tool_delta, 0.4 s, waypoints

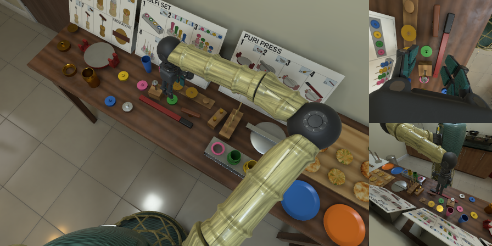R -56 878 519, 0 100 -1, -63 -1 -78, 64. Base. Camera 1043, -1 93 38, 100 1 0

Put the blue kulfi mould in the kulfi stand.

R354458494501499500500 B500500500
